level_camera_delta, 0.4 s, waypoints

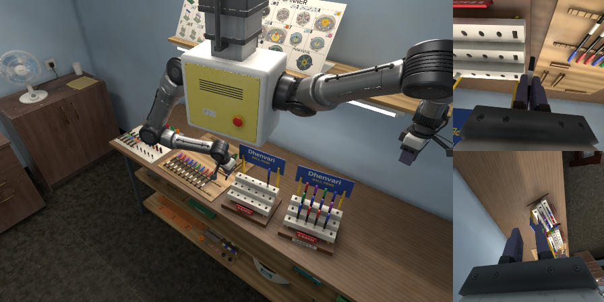R 602 638 740, 0 100 0, -74 0 -67, 24. L 3 984 1053, 23 94 24, -74 1 67, 8. Base. Camera 1171, -1 63 78, 100 1 0

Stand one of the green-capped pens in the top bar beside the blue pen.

R500500500 L594485456539502466497
